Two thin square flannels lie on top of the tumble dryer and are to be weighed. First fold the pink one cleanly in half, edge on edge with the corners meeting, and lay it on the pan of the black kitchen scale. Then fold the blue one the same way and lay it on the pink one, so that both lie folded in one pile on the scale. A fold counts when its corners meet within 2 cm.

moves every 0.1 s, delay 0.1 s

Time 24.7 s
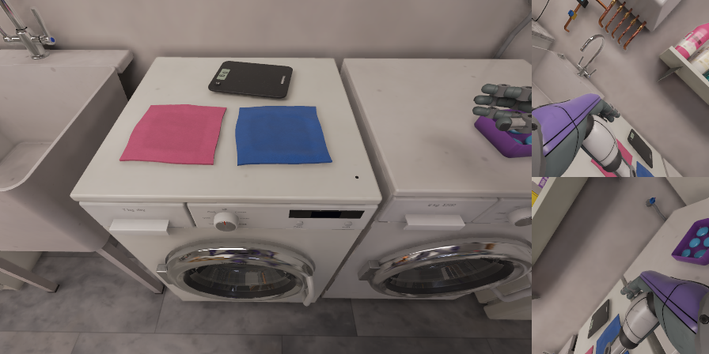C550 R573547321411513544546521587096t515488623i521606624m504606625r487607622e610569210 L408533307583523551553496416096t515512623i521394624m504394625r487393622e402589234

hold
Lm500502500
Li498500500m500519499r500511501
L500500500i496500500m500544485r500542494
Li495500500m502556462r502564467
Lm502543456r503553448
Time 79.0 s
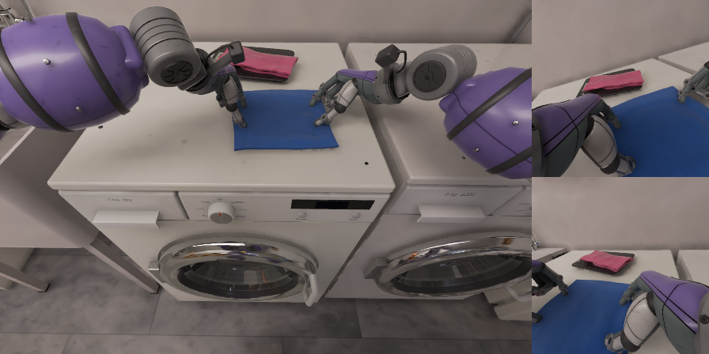C550 R525578362436577498496499600034t516513624i515581625m506544575r490540566e595556275 L485578361534594503504502400034t515487624i515419625m506457574r490460566e406537293

hold
Ri500495500 Li500505500
Rt499504500i500495500 Lt499496500i500505500
Lt499496500i500505500
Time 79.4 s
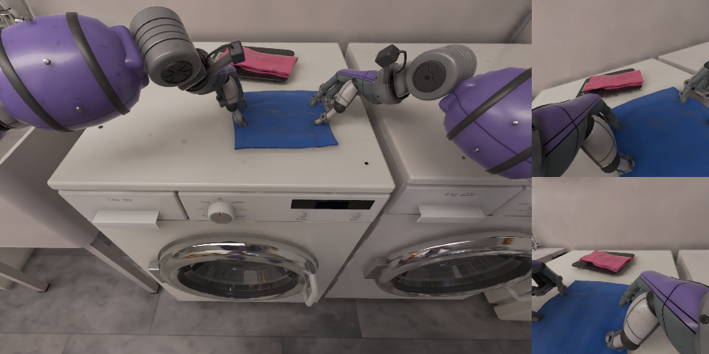C550 R525578362436577498496499600028t517516624i515576625m506544575r490540566e595556275 L485578361534594503504502400029t516485625i515425625m506457574r490460566e406537293

Rt498504500i499495500 Lt499495500i500505500
Rt498504500 Li500505500
Rt498504500i499495500 Lt499495500i500506500
Rt498504500i500495500 Lt499495500i500506500
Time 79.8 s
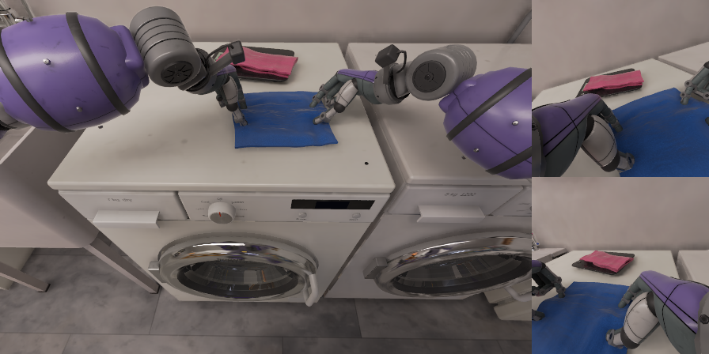C550 R525578362436577498496499600023t517520624i515572625m506544575r490540566e595556275 L485578361534594503504502400023t516482625i515430626m506457574r490460566e406537293

Rt498504500i500495500 Lt499495500i500506500
Rt499504500i500494500 Lt499494500i500506500
R500503500499500500500t499505500i500494500 Lt498494500i500506500
Rt499505500i500494500 Lt498494500i500507500
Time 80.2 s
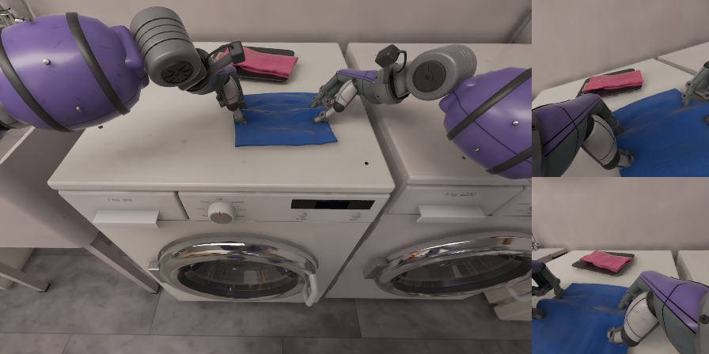C550 R525578362436576498496499600017t517523625i515567626m506544575r490540566e595556275 L485577361534594503504502400016t517477625i515437626m506457574r490460566e406537293

Rt498505500i500494500 Lt499493499i501507499
Rt498505500i500493500 Lt499493499i501507499
Rt498505500i500493500 Lt499493500i501506500
Rt499506500i501493500 Lt498495500
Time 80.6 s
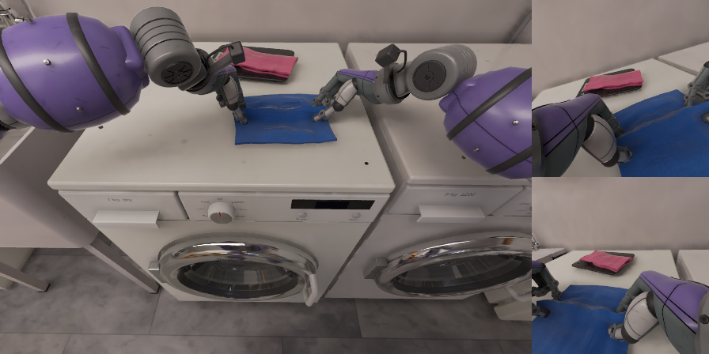C550 R525578362435576498496499600009t516528625i516560626m506544575r490540566e595556275 L485578361534594503504502400005t517471625i516444626m506457574r490460566e406538293

Rt499506499i501492499 Lt498495500i500505500
Rt499506499i501492499 Lt498493500i501506499
Rt498506500i500493499 Li501506498
Ri500495499 Lt499493499i501505498
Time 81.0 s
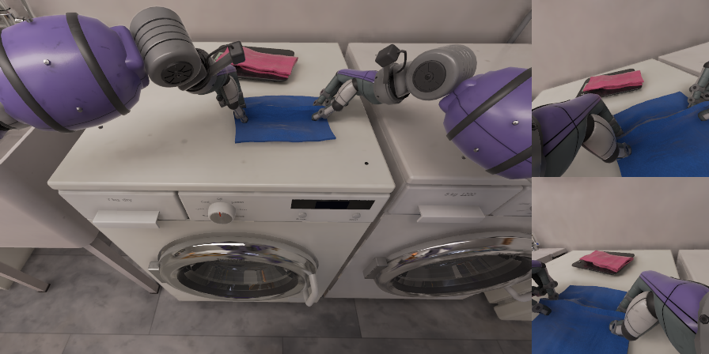C550 R525578362435576498496499600000t517533625i516553626m506544575r490540566e595556275 L485577361534594504504502400000t516467626i517448626m506457574r490460566e406537293

Rt498506500i501494499 Lt500488496i502511496
Rt499504499i501496499 Lt501471488i505527487m500500497r500500497
Rt500520493i503480492m500500498r500500499 Lt504458477i509541474
Rt503536483i507465481m500500497r500500497 Lt505454473i510543469m500500497r500500497
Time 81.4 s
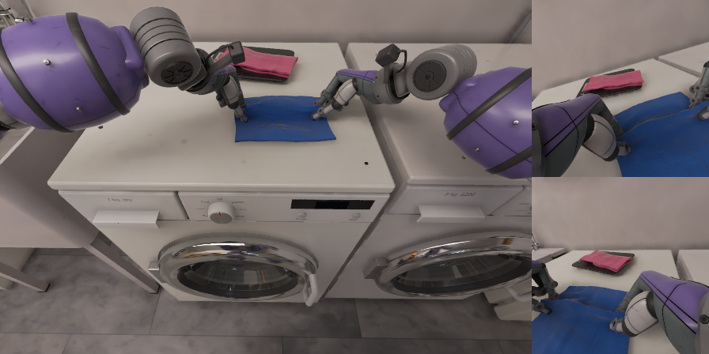C550 R525578362435576498496499600000t517535625i517553626m506544574r490540566e595556275 L485578361534594504504502400000t517466625i517450625m506457572r490460564e406537293

Rt504546472i509455468m500500497 Lm500500497r500500497
Rm500500497r500500497 Lm500500497r500500497
Rt504545473m500500497r500500497 Li510543469m500500497
Rm500500497 Lm500500497r500500497
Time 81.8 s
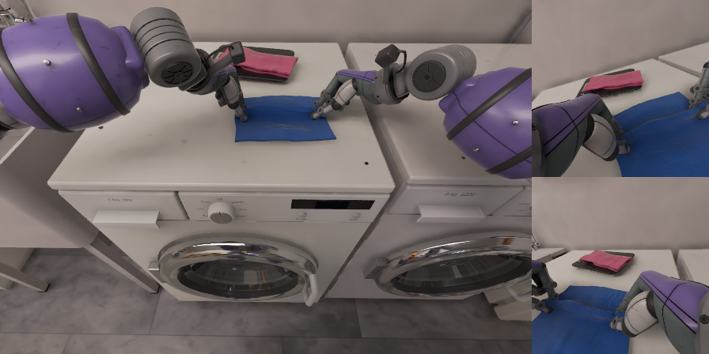C550 R524578362435576498496499600000t517537625i517553626m506544570r490540561e595556275 L485578361534594504504502400000t517465625i517449625m506457568r490460560e406538293

Rm500500497r500500497 Lm500500497
Rm500500497r500501497 Lm500500497r500499497
Rm500500497 Lm500500497
Rm500500497r500501497 Lm500499498r500499498
Rm500500497r500501498 Lm500499498r500499499
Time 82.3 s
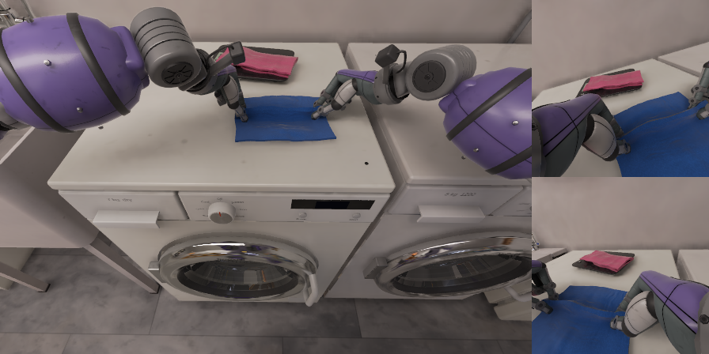C550 R524578362435576498496499600000t517537625i517553626m506544566r490541558e595556275 L485578361534594504504503400000t517465625i517449625m507456564r490459557e406538293

Lm500499499r500499499
Rm500501498r500501499 Lr500499499
Lr500499499
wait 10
R500490501501500500500 L499490500
R500478500502500500500 L499478500e499487501
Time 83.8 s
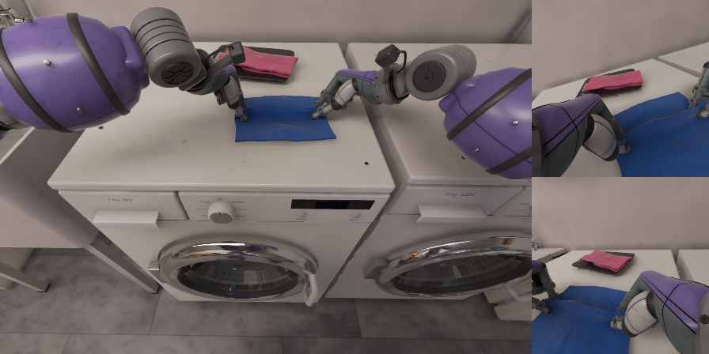C550 R524578362435576498496499600000t517537624i517553626m506545563r490543556e595555275 L485577361534594503504502400000t517465625i517449625m506455563r490457555e406537293

R500470499503501500500 L500470500503500500500e499485501
R501468498505501500500 L500469499505501500500e498486500
R501467498507501500500 L500468500508501500500
R500468498509502500500 L500468501511502500500t505455473
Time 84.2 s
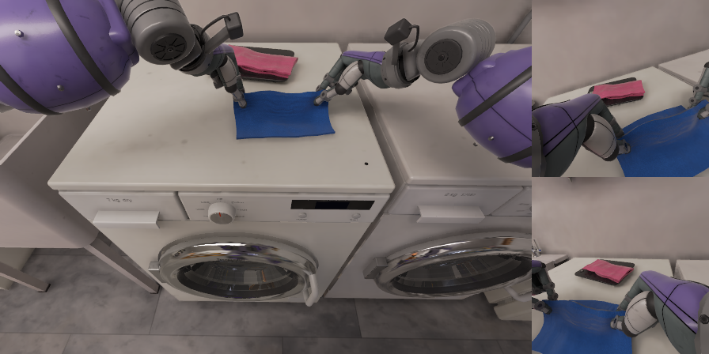C550 R525565362435576504497493600000t517537624i517553626m506545563r490543556e597551275 L485565361534594508503507400000t517465625i517449625m506455563r490457555e405531293

R498470499512503500500 L498470504514503500500
R497474502513504500500 L496474508516505500500
R494479507514505500500 L494480514516506500500
R492484512514506500500 L492485520516506499500
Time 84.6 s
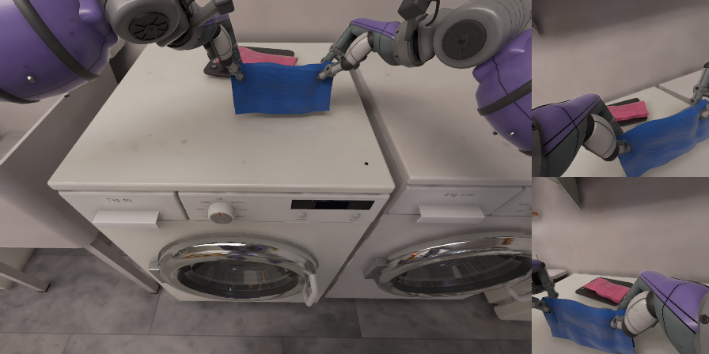C550 R524553363437575520502475597000t517538624i517553626m506545563r490543556e598550274 L484553364535590526498529404000t517465625i517449626m506455563r490457555e401530290

R490488515513507500500 L491488524517506498500e493505494
R489490518513507499500 L490491527517506498500e493505494
R489492522512506499500 L490494530515506498500
R490495526511505499500 L490496533513505498500
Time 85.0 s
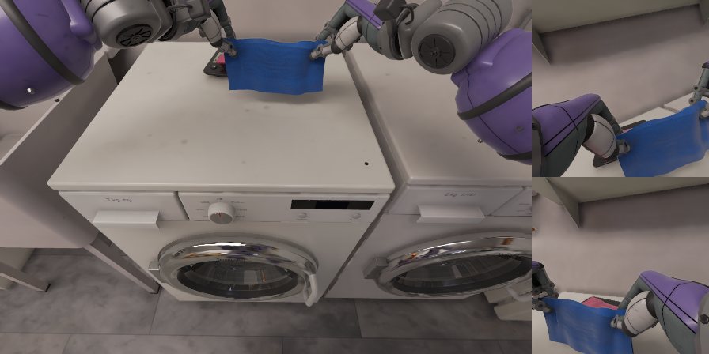C550 R520548370440569540510457590000t517538624i516554626m506545563r490543556e593554278 L481547375540581543490550414000t517464624i517448626m506455563r490457555e399533288

R491497532509504499500 L491497538511504498500
R492499536507503499500 L493499540509503498500
R492500539506502499500 L493501542508502499500t505456474
R493502541505502499500 L493502542507501499500
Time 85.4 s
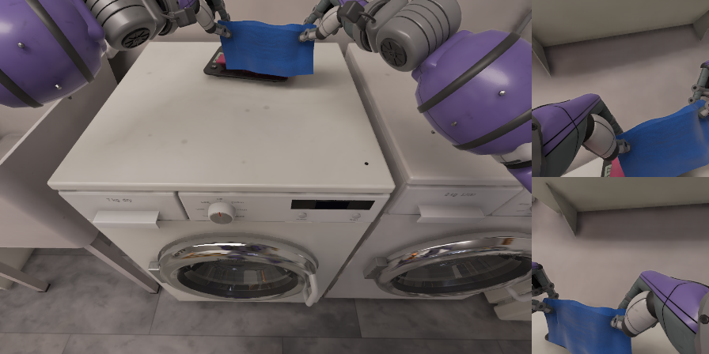C550 R516546383443565550514447584000t517538624i516554626m506545563r490543556e585555283 L478546390544574551487562423000t517464624i516448626m506455563r490457555e403534291

R493501543505502499500 L494502544507501498500
R494501542505502499500 L495503543506501498500
R495502537504501499500 L496503539505500499500
R497503534503501500500 L496502536505499499500i511545468
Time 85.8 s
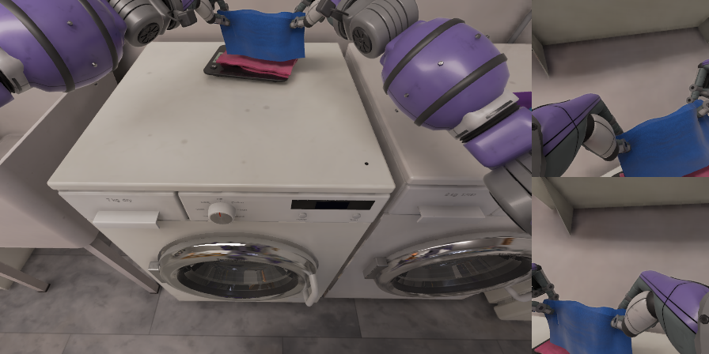C550 R513547403445562556515441579000t517539624i516554626m506545563r490543556e570548293 L475548410547567557486570430000t517464624i516448626m506455563r490457555e418528300

R500504528502501500500 L497503531
R502504523502501500500 L500502525502500500500
R503502514 L502498514502500500500
hold
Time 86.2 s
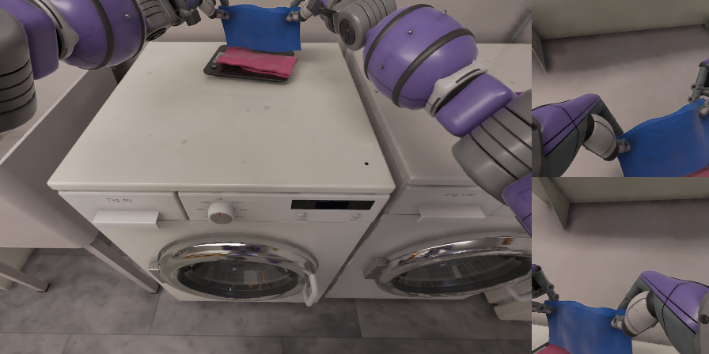C550 R513548414446560559515438577000t517539624i516554626m506545563r490543556e561541298 L475549421548564560486573433000t517464624i516448626m506455563r490457555e437526305

hold
L499500500
hold
hold
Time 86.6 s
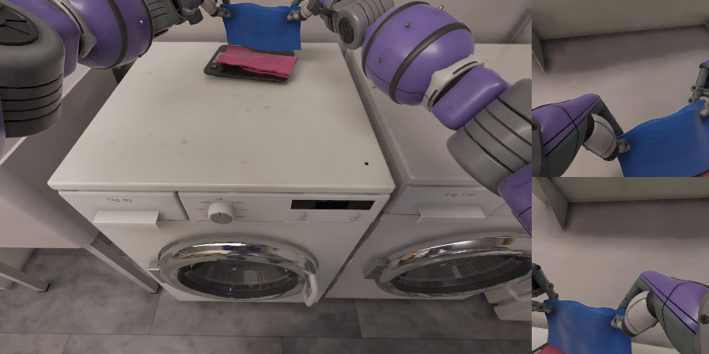C550 R513548414446560559515438577000t517539624i516554626m506545563r490543556e561541298 L475548422547564560487573433000t517464624i516448626m506455563r490457555e437526305

hold
hold
hold
hold
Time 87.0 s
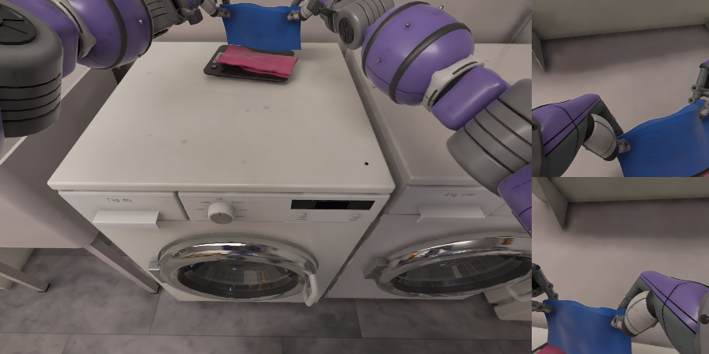C550 R513548414446560559515438577000t517539624i516554626m506545563r490543556e561541298 L475548422547564561487573433000t517464624i516448626m506455563r490457555e437526305

hold
hold
hold
hold
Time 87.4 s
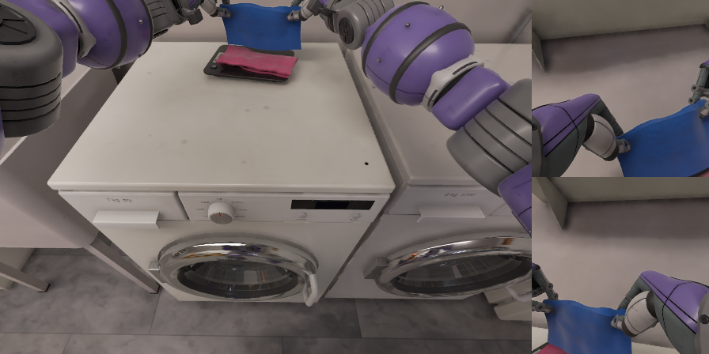C550 R513548414446560559515438577000t517539624i516554626m506545563r490543556e561541298 L475548422547564561487573433000t517464624i516448626m506455563r490457555e437526305

hold
hold
hold
hold
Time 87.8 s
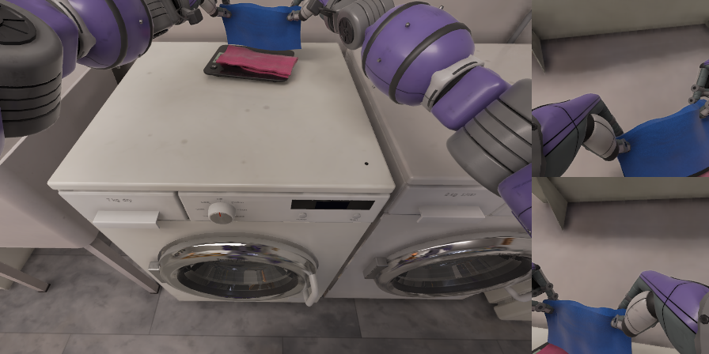C550 R513548414446560559515438577000t517539624i516554626m506545563r490543556e561541298 L475548422547564561487573433000t517464624i516448626m506455563r490457555e437526305

Ri511453468
hold
hold
hold
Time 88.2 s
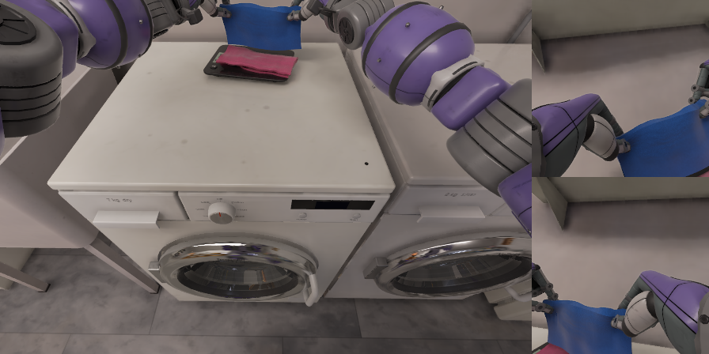C550 R513548414446560559515438577000t517539624i516555626m506545563r490543556e561541298 L475548422547564561487573433000t517464624i516448626m506455563r490457555e437526305

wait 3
R499503499 L500502502501498502500
R497507498 L500504504501496504500
R496510497499500500500 L499506503499496504500
R496510495498500500500 L498506500498496504500
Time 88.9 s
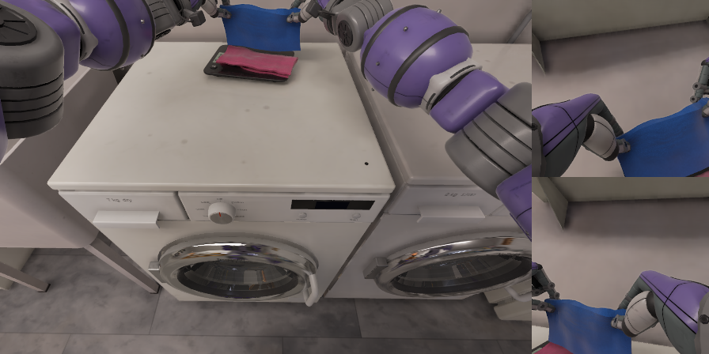C550 R512550414446560559515438577000t517539624i516555626m506545563r490543556e561543297 L474549423543565563487573433000t517464624i516448626m506455563r490457555e438526306

R495508490497500501500 L496505493496497503500
R495507485496500501500 L495504487495499502500
R495506483496500500500 L494504483494500501500
R495506482 L495506481495501501500i511545468
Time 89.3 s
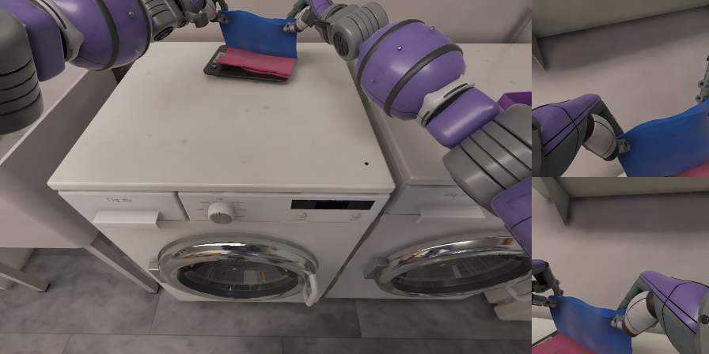C550 R510554409446563556516442580000t517539624i516555626m506545563r490543556e564549295 L472552419538570560486568428000t517464624i516448626m506455563r490457555e427524303

R496508484 L496508482
R496510486501500500500 L497510485
R497511489502500500500 L497512489
R498511490502500500500 L498512491
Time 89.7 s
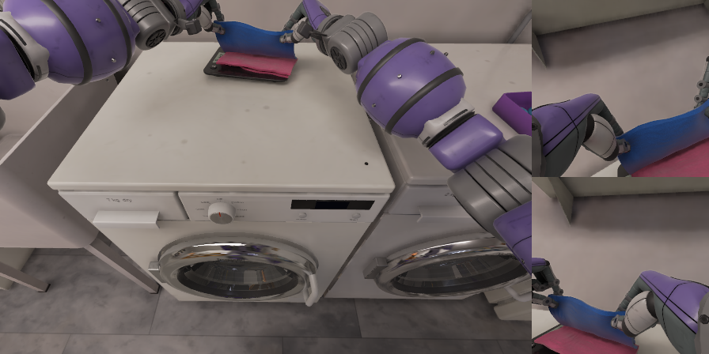C550 R509557402446563556516442580000t517539624i516555626m506545563r490543556e567557291 L471555413538573557485566426000t517464624i516448626m506455563r490457555e417532300

R499507494 L498507494
R499503498501499500500
L500501500
hold
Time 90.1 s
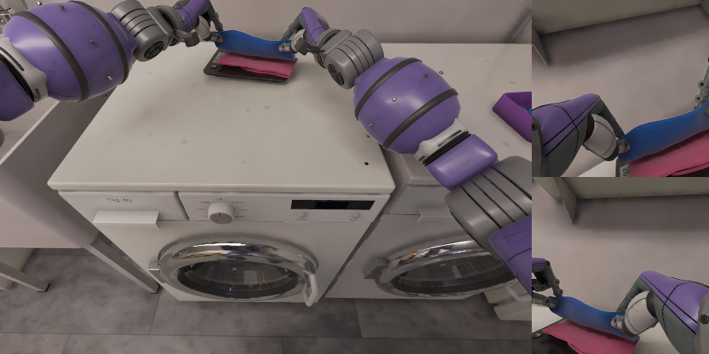C550 R508560400446562557516441579000t517539624i516555626m506545563r490543556e567559290 L470558410538573557485566426000t517464624i516448626m506455563r490457555e416535299

hold
hold
hold
R499507497499500500500 L499506497
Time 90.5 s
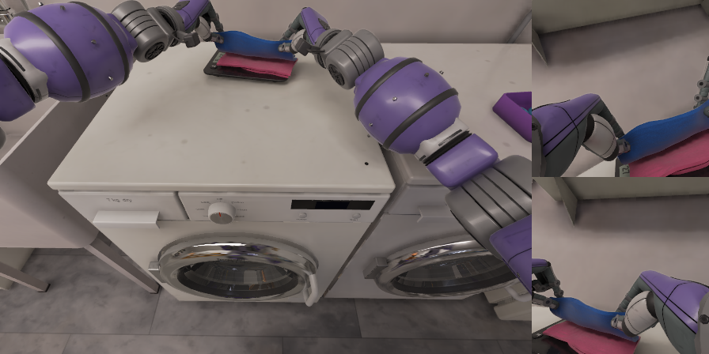C550 R508560400446562557515441579000t517539624i516555626m506545563r490543556e567559290 L470558411538573557485566426000t517464624i516448626m506455563r490457555e416535299

R498513494498500500500 L498513494
R498515494497500501500 L498516493499500500500
R499513495 L499513495498500500500
R500508497499500500500 L500508497
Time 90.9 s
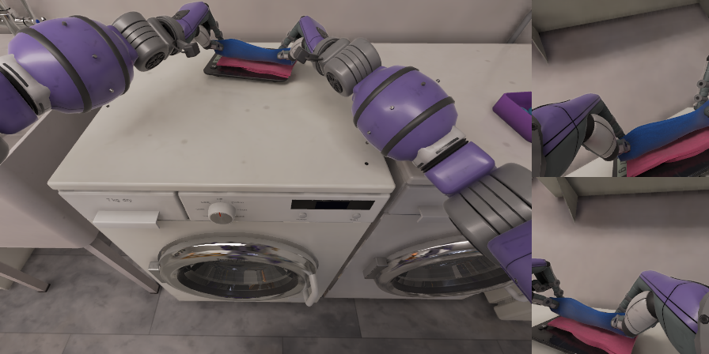C550 R507565398445563555516443581000t517539624i516554626m506545563r490543556e567563288 L470563408538573556485565425000t517464624i516448626m506455563r490457555e414539297

R500503499
hold
hold
hold
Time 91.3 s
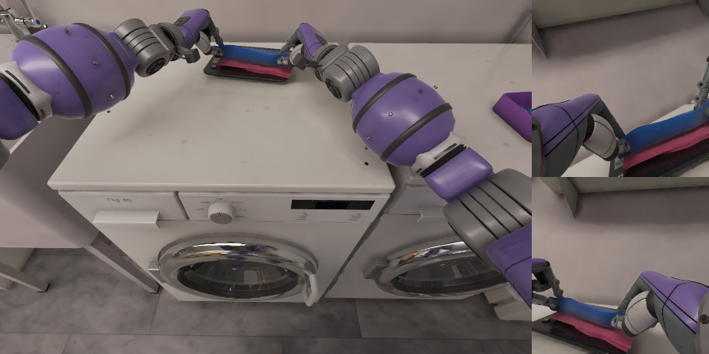C550 R507566398445564555516444581000t517539624i516554626m506545563r490543556e567563288 L470565408538574556485564425000t517464624i516448626m506455563r490457555e414540297

R499499499497500501500t504537479i509459474m500500501r500500501 L501499499496500501500t504461479i509539475m500500501r500500501e501482504
R499499498494500501500t500512494i503483492m500498503r500499504 L501499498492500502500t500486493i503515492m500501505r500502505
R500498497494500501500t499480501i500515500m500500506r500499505 L499497498492501501500t498518500i499483500m500499507r500503507
R500499497495500501500t498469501i498529500m500499506r500497507 L500500497492502500500t498529500i499468500m500501509r500501506
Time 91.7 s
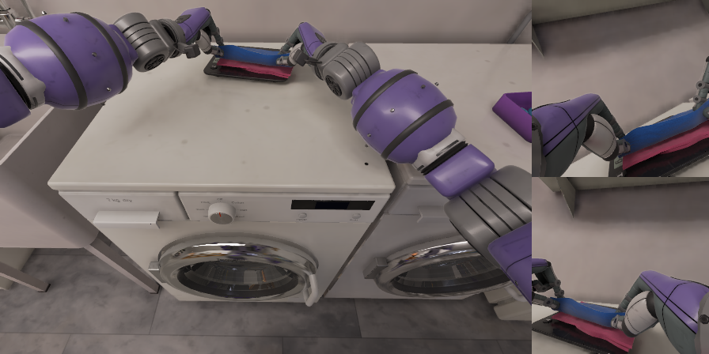C550 R507566397445566551516448584000t517537624i516554626m506544565r490542558e568561289 L470565407537578550484559421000t517465624i516448625m506456566r490458558e415530298

R500499497495500501500t499464500i499538498m500500505r500498507 L501500497492502499500t498534500i498460499m500502505r500501506
R500498496495500501500t499479499i499525499m500500502r500499505 L498499498493501499500t499520500i499474499m500501504
R501497496495500502500t500493499i501509499m500500505 L495497498493501498500t500506499i500492499m500500502e526458504
R501496496495500502500t499501500i500499500m500500504 L492493498492501498500t500499500r500500501e521470502
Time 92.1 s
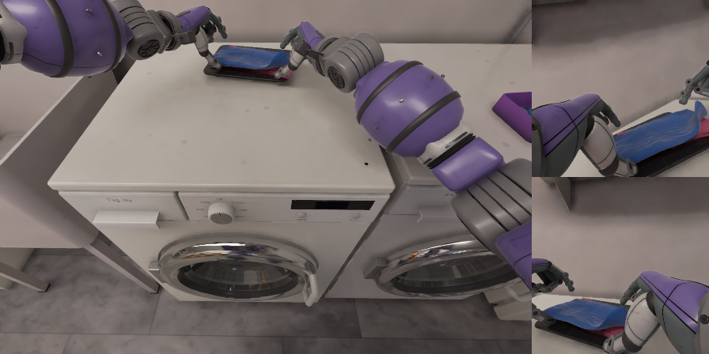C550 R507565395443568546517455588047t515504624i515589625m506544570r490540566e569559289 L470564406540582541483551416047t515496624i515410625m507457573r490460565e423512301

R500495496495499502500t500502500 L493495497491502498500e510486500
R501492495494499502500i500499500 L493493497490503496500e503497501
R503489494493499503500 L493492497488503493500e501503502
R503491495494499503500 L494494497489502494500e503503503
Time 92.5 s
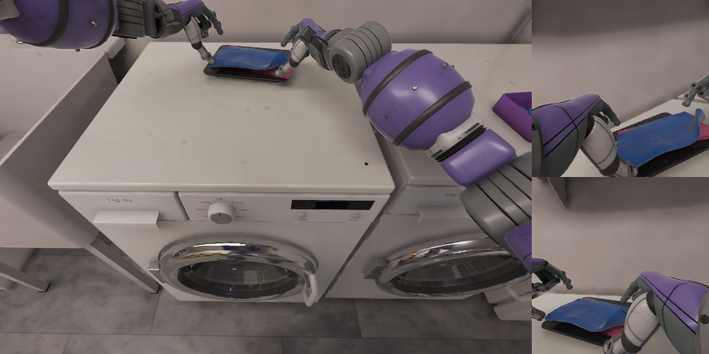C550 R507563393441570540518463591044t515506624i515587625m506544574r490540566e572556290 L467561404546584529482540410045t515494624i515412625m507457574r490460566e425509301

R501495498 L497497498e503500502
R500500500499500500500 Le501500501
L500500501500500500500
L500500500
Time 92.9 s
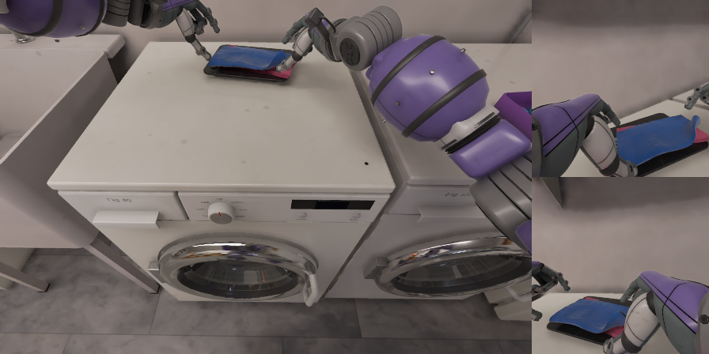C550 R508560392439570537518467593044t515506624i515587625m506544574r490540566e572555290 L466559403549584522482534408045t515494624i515412625m507457574r490460566e426509301

hold
R496502502497500501500 L493499497499501498500
R491506506494500501500 L484497492499502495500e479504493
R488510506492500501500 L476496489499502494500e471505490
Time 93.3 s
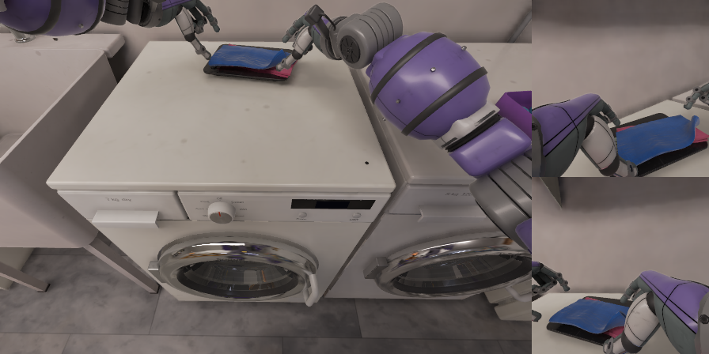C550 R507561393438571535518470594044t515506624i515587625m506544574r490540566e570553292 L464558403551584521482534408045t515494624i515412625m507457574r490460566e422509300

R490513503492500501500 L474496487499502493500e471506490
R497513497494500501500 L476496487498503493500e474509489
R502511491496500501500 L476496487498503493500e476510490
R505509487 L474495487499503493500e478509490
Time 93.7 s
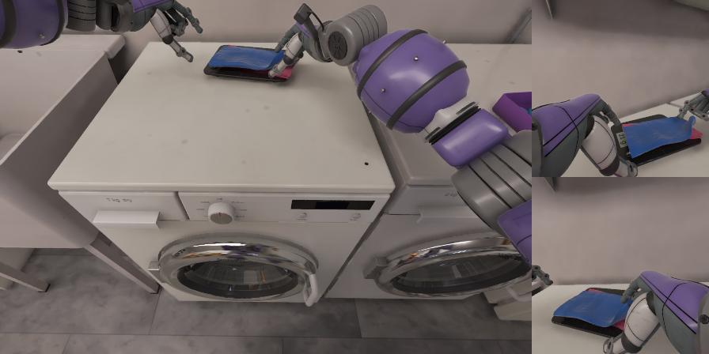C550 R504567393437573528519480596044t515506624i515587625m506544574r490540566e568554292 L454557397560578517482534408045t515494624i515412625m507457574r490460566e411513295

R506508485 L476496487499503493500e480510490
R508508485 L475496488499503493500e483510490
R506506485 L476496488499503493500e486509491
R505506486 L475496488498503493500
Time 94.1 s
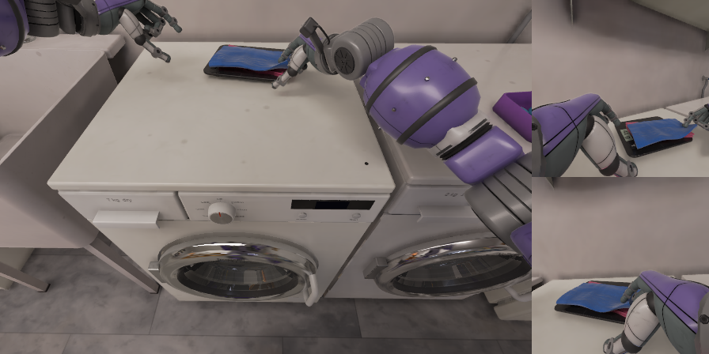C550 R506570387437573527519480596044t515506624i515587625m506544574r490540566e574558288 L444555392568572514482535408045t515494624i515412625m507457574r490460566e403517291

R504503489 L475496487498502493500
R504498492499500500500 L483498491499502495500
R505492493498500501500 L492499496
R512488495498499501500
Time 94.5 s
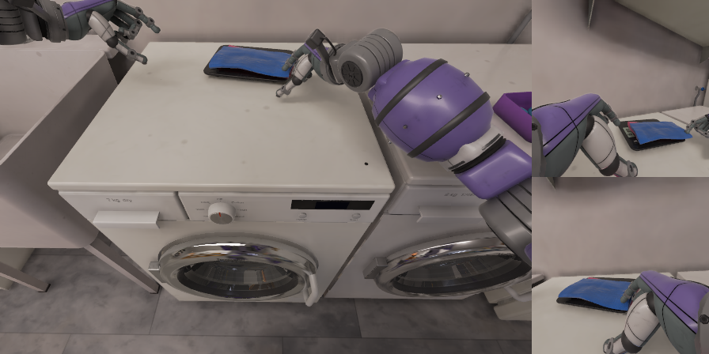C550 R508570382437573527519481596044t515506624i515587625m506544574r490540566e577559286 L435554387574567510482534408045t515494624i515412625m507457574r490460566e400519289

R521486497498499502500
R526486499497498502500
R529486499497497502500
R530487498498497502500
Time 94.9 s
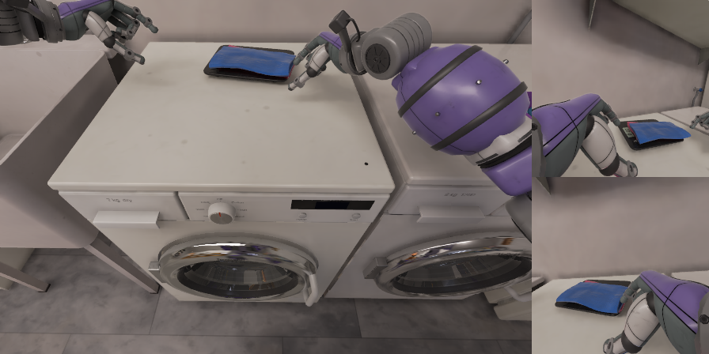C550 R517565381435572523517485597044t515506624i515587625m506544574r490540566e584555284 L435554387574567510482534408045t515494624i515412625m507457574r490460566e400519289

R532487497498498503500
R532488496497498503500
R533488495497497502500
R535488494497496502500
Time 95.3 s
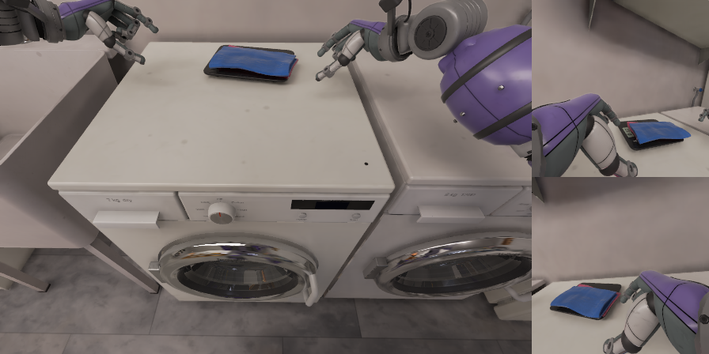C550 R531559379431570518515489598044t515506624i515587625m506544574r490540566e591551280 L435554387574567510482534408045t515494624i515412625m507457574r490460566e400519289

R536488493497497502500
R528491495498498502500
R512496498
hold
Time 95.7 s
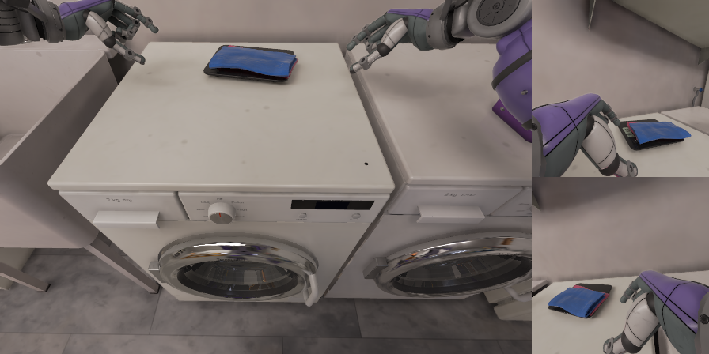C550 R543555376429569513511493599044t515506624i515587625m506544574r490540566e596549278 L435554387574567510482534408045t515494624i515412625m507457574r490460566e400519289

hold
hold
hold
hold
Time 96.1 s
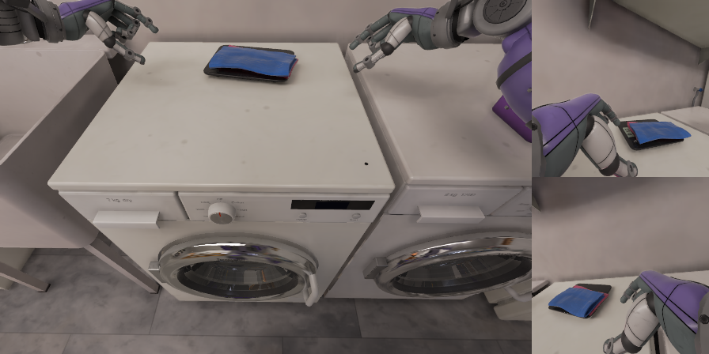C550 R543555376429569513511493599044t515506624i515587625m506544574r490540566e596549278 L435554387574567510482534408045t515494624i515412625m507457574r490460566e400519289

hold
hold
hold
hold
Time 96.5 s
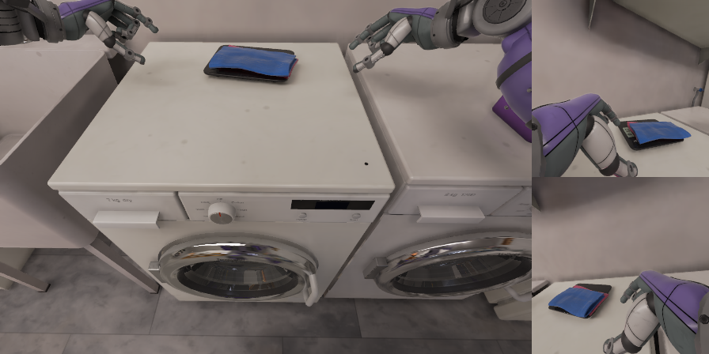C550 R543555376429569513511493599044t515506624i515587625m506544574r490540566e596549278 L435554387574567510482534408045t515494624i515412625m507457574r490460566e400519289

hold
hold
hold
hold
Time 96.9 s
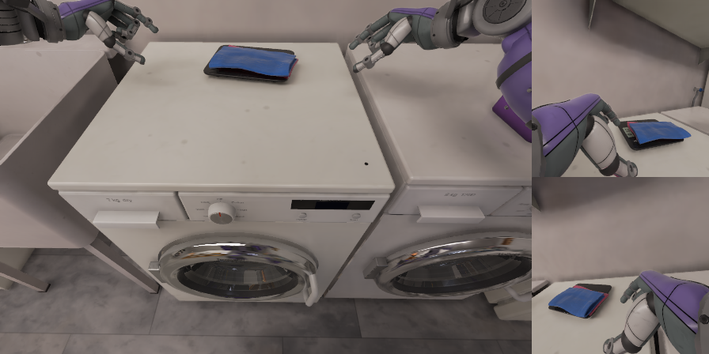C550 R543555376429569513511493599044t515506624i515587625m506544574r490540566e596549278 L435554387574567510482534408045t515494624i515412625m507457574r490460566e400519289

done
